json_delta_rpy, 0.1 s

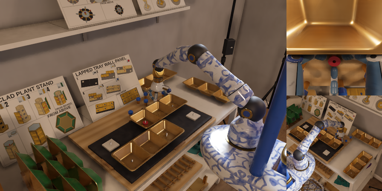R 635 -57 22, 0 0 -100, 49 87 0, 40, tips 0 -28 133, 24 14 133, -24 14 133. Base. Camera -186 932 810, 60 -63 -50, -72 -69 1

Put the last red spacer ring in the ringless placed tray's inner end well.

{"arm": {"grip": 0.25, "thumb": {"thumb_x": 0.0, "thumb_y": 4.1, "thumb_z": 0.0}, "index": {"index_x": -2.7, "index_y": -1.0, "index_z": 0.0}, "middle": {"middle_x": 2.3, "middle_y": -1.2, "middle_z": -0.1}}}
